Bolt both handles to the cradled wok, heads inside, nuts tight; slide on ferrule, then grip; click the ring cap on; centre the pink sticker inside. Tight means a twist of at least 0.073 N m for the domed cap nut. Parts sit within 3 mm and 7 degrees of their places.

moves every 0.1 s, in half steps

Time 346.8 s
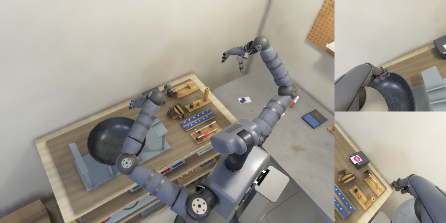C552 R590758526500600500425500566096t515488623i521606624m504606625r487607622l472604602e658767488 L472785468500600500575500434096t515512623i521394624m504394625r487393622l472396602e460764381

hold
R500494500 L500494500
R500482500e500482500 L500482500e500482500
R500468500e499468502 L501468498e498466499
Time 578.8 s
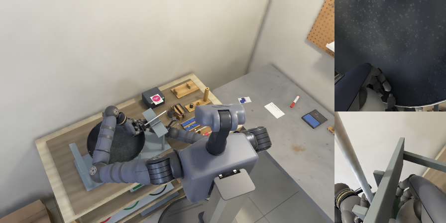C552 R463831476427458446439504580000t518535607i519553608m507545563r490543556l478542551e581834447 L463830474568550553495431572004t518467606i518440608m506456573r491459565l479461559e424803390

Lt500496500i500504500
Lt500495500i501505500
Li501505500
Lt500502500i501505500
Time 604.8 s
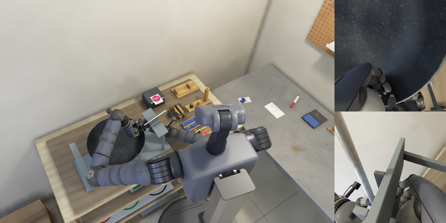C552 R462830476427458446440504580000t518536606i519554608m507545563r490543556l478542551e580834447 L463830474567551554518418555004t518468607i518442607m506456569r490460562l478460556e422802386

L504500502480486482500i500498501m500501504r500501503l501501503
L502500501494496495500m500500502r500500502l500500502
L502500501498500499500m500499502r500500502
hold
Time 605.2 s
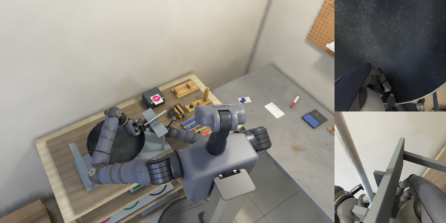C552 R463831476427458446440504580000t518536606i519554608m507545563r490543556l478542551e581834447 L463830474568550554507423563004t518467606i518440608m506457573r490460565l479461559e423802388

hold
Lt500496500i500504500r500500501
Lt500495500i500505500
Rt502504498i501496498 Li500505500
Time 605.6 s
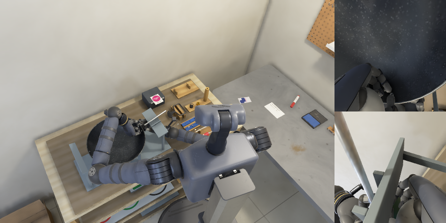C552 R463831476427458446439504580000t518536606i519554608m507545563r490543556l478542551e581834447 L463830474568550554507423563000t517464606i518443608m507456574r490460566l478461559e423802388

Lt500502500i501505500
Li501505500
Lt500500499i500501499
Lt500496498i500502498m500500498r500499498l500500499
Lt500495498m500500497r500500497l501500497
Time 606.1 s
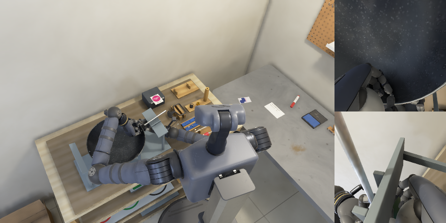C552 R462831476427458446439504579000t518536606i519554608m507545563r490543556l478542551e580834447 L463830474568550554507423563000t517465606i519446608m507456573r490460566l478461559e423802388

Lt501495499i501503499m500500497r500500497
Lt501496499m500500497r500500497
Li501504498m500500497l500499498
Lm500500497r500499498
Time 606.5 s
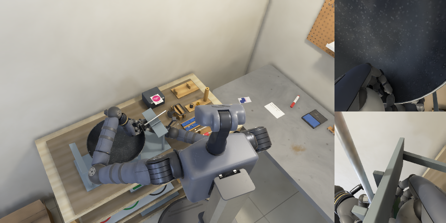C552 R463831476427458446440504580000t518536606i519554608m507545563r490543556l478542551e581834447 L463830474568550553507423563000t518464606i519445608m507456569r490460562l479460556e423802388

L502500501505502504500
L500502500529520524500
L500504500555538544500
L501502498568546555500t500497499r500499499l500500499
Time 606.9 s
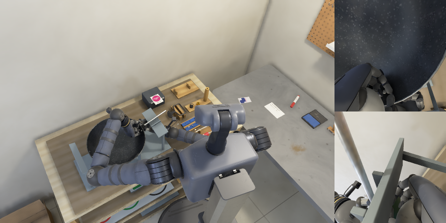C552 R463831476427458446439504579000t518536606i519554608m507545563r490543556l478542551e580834447 L463830474567551554529415543000t518464606i519446608m507456567r490459561l479460555e421801383

L501502498570548558500
L500502500570548558500e486472430
L499502502569548557500
L499502502569546557500
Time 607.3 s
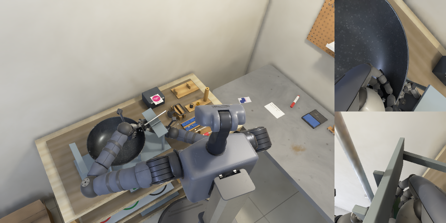C552 R463831476427458446439504579000t518536606i519554608m507545563r490543556l478542551e581835447 L462830475565550557570430482000t518465606i519446607m507456567r490458560l478460554e418796368

L499500502566544554500
Rt501504498i500495497 L503500499540528533500
L503502499515510511500
hold
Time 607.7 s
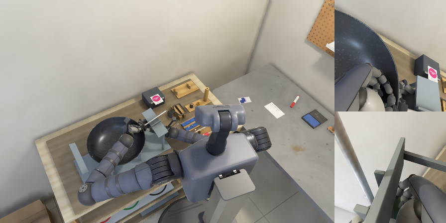C552 R463831476427458446439504579000t518535606i519553607m507545563r490543556l478542551e581835447 L462830475565549558576461448000t518465607i519446607m507456567r490458560l478460554e418793360

L502502501
hold
Lt500495497m500500499r500500499
hold
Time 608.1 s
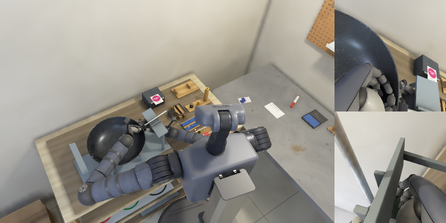C552 R463831476427458446439504579000t518535606i519553607m507545563r490543556l478542551e581835447 L462830475565549559576461448000t518465607i520447607m507456567r490458559l478460554e418793360

L500502500481486483500t500498499i500501500
L500500500456468462500t500501500i500499500m500500501r500500501
L501498498439458451500t500502500i500498500m500500501
L501498498432454445500t501504500i500496500
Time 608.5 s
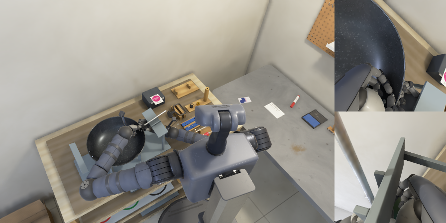C552 R462830476427458446439504579000t518535606i519553607m507545563r490543556l478542551e581835447 L462830474565550557569429484000t518466606i519445607m507456567r490459560l478460554e419796367

L503498499430452442500t500503500i499495500m500500501l500500501e507520573
L503498499430452442500t500501500i499496501m500500503r500500502l500500502
L503496499430452442500t499499500i499497501m500500505r500501504l500500503
L503496499430452442500m500500505r500501505l500500502
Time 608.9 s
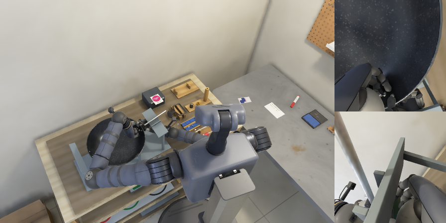C552 R462831476427458446439504580000t518535606i519553607m507545563r490543556l478542551e580834447 L463830474566551555528415545004t518467606i518440608m507456571r490459563l478460556e421800381

L502496501447464456500r500501503l500500502
L503498503471482476500r500500502
L504500502489494491500l501501503
hold
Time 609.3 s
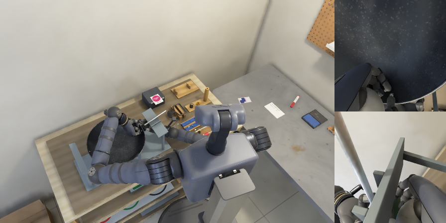C552 R462831476427458446439504580000t518535606i519553607m507545563r490543556l478542551e581834447 L463830474568550554507423563004t517467606i518440608m507456573r490460566l479460559e423802388

Ll500501501
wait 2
Lt500499500i500502500m500500501l501500500
Lt500495500i500505500
hold
Lt500501500i500505500
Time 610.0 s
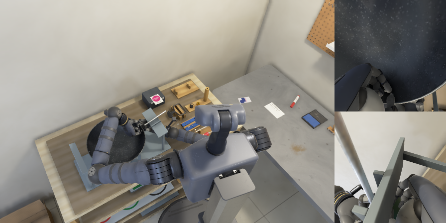C552 R463831476427458446439504579000t518535606i519553607m507545563r490543556l478542551e580834447 L463830474568550554507423563000t517464606i519444608m507456574r490460566l479461559e423802388

Li500505500
Lt500501500i500501500
Lt501497499i501501499m500500499r500500499l500500499
Lt501496498i501501498m500500497r500500497l500500498
Lt501495499i501504498l500500497
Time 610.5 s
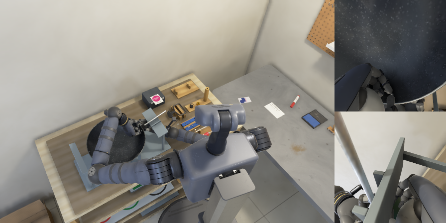C552 R462831476427458446439504579000t518536606i519553607m507545563r490543556l478542551e580834447 L463830474568550554507423563000t518465606i519446608m507456573r490460565l479461558e423802388

Lt500496499m500500497r500500497
Lm500500497r500500497l500500498
Lm500500497l500499498
Lm500500497r499499498
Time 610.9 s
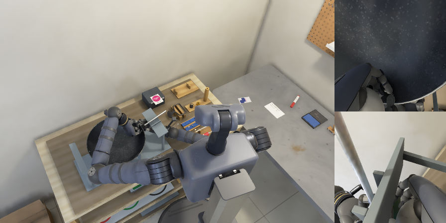C552 R462831476427458446439504579000t518536606i519553607m507545563r490543556l478542551e580834447 L463830474568550554507423563000t517465606i519446608m507456569r490460561l479460555e423802388

L502502501520514518500
L500504500550534540500
L500502500566544554500
L500500500569546557500
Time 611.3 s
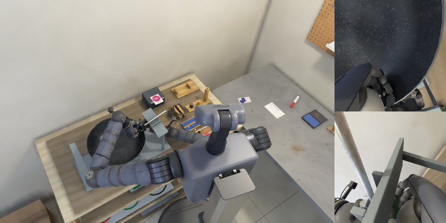C552 R463831476427458446439504579000t518536606i519553607m507545563r490543556l478542551e580834447 L463830474566551555538414533000t517465606i519447608m507456567r490459560l478460555e421800381

L500502500569548557500
L500502500569548557500
L499502502569548557500
L499500502569546555500
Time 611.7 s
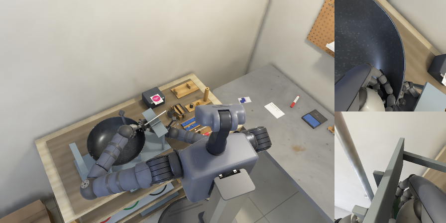C552 R463831476427458446439504579000t518536606i519553607m507545563r490543556l478542551e581834447 L462830475565550557573438472000t518465606i520447608m507456567r490459560l478460555e419795366

L502500501550534540500
hold
L502502501504502502500
Rt501505499
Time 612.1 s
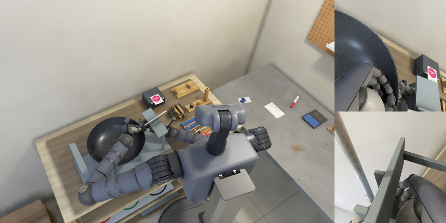C552 R463831476427458446439504579000t518535606i519553607m507545563r490543556l478542551e581834447 L462830475565549558576461448000t518465607i520446607m507456567r490459560l478460555e419793360

hold
hold
hold
L500500500475480478500t500497498i500502499e496502523
L501500498447462456500t500499500i500501500
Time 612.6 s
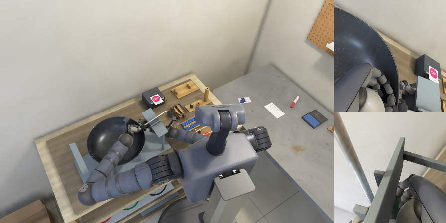C552 R463831476427458446439504579000t518535606i519553607m507545563r490543556l478542551e581835447 L462830475565549559576453455000t518465607i519446607m507456567r490459560l478460555e418793362

L501500498434454446500t500501500i500499500
L503500499431454443500t500503500i500498500
L503498499430452442500t500504500i500496500
L503496499430452442500i500496500
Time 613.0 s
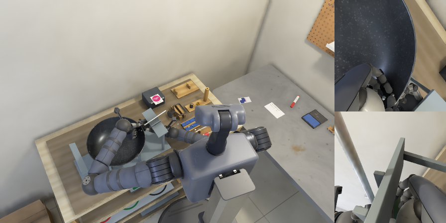C552 R462830476427458446439504579000t518536607i519553607m507545563r490543556l478542551e581835447 L462830474565550556554417512002t518467606i519444607m507456567r490459560l478460555e420798375

L501494498430452442500
L500496500432456445500
L504498502454470462500t500499500i499498500m500500503r500500502l500500502
L505500502478486481500i499498500m500500505l501501503
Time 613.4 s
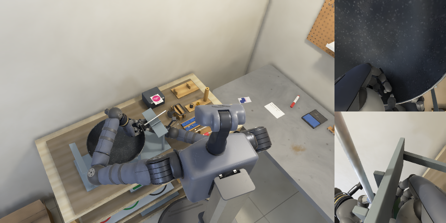C552 R462831476427458446439504579000t518536607i519553607m507545563r490543556l478542551e581835447 L463830474568550554511421560004t518468606i519441607m507456568r490459561l478460555e422802387

L504500502492494494500t500499500
Lt500499500r500500502l500500502
Lr500500502l500500501
hold
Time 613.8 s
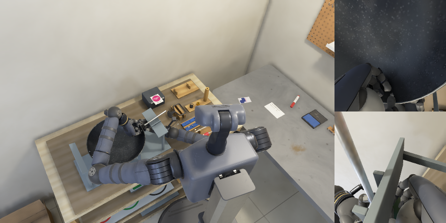C552 R463831476427458446439504579000t518536607i519553607m507545563r490543556l478542551e581835447 L463830474568551554507423564004t518467606i518440607m507456572r490459564l478460558e423802388

Lr500501501
hold
Lm499500502r500501502l501500501
Lt500496500i500504500
Lr500500501
Li500505500m500500501
Lt500502500i501505500
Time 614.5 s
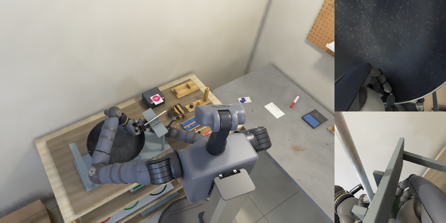C552 R463831476427458446439504579000t517536607i519553607m507545563r490543556l478542551e581835447 L463830474568551554507423563000t518464606i519443608m506456574r490460566l479461559e423802388

Li501505500
Lt500501500i500500499
Lt500497499i500501499m500500499r500500499
Lt500496499i500502498m500500497r500500497l500500498
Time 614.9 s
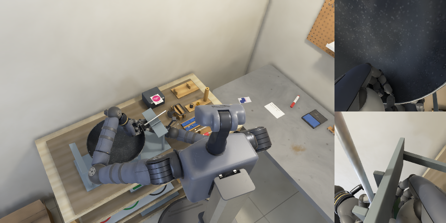C552 R463831476427458446439504579000t517536607i519553607m507545563r490543556l478542551e581835447 L463830474568551554507423564000t518465606i519446607m506456574r490460565l479461559e423802388

Lt500496499
Lm500500497r500500497l500500497
Lm500500497r500499497
Lm500500497l500499498
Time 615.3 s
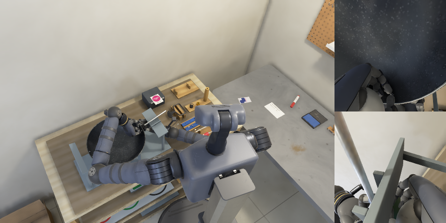C552 R463831476427458446439504579000t517536607i519553607m507545563r490543556l478542551e581835447 L463830474568551554507423564000t517465606i519446607m506456570r490460561l479460556e423802388

L500500500519512515500m500500497r500499498l500499498
L500502500546532538500
L500502500564544553500
L501502498569548557500e483476435
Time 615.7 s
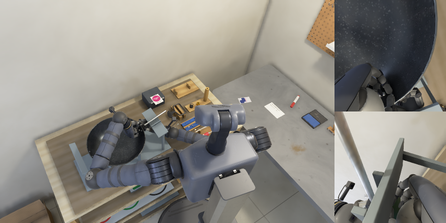C552 R463831476427458446439504579000t517536606i519553608m507545563r490543556l478542551e581835447 L463830474566551555543414528000t518464606i519446607m506456567r490459560l478459554e421801381

L500502500569548557500
L499502502569548557500
L499502502571548556500
L499500502571548556500
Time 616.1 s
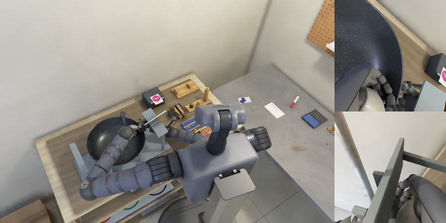C552 R463831476427458446439504579000t517536607i519553607m507545563r490543556l478542551e580834447 L462830475565549558574443466000t518465606i519446607m506456567r490459560l478459554e418795366

L500500500551534543500
L503500499522516519500
hold
hold
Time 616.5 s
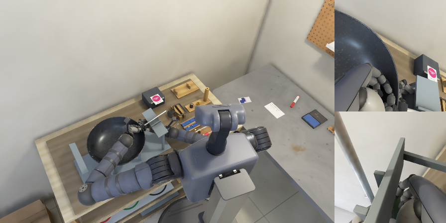C552 R463831476427458446439504579000t517536606i519553607m507545563r490543556l478542551e581834447 L462830475565549558576461448000t518464606i519446607m506456567r490459560l478459554e418793360

L502502501501498498500
hold
hold
L500500500473480477500i500503500
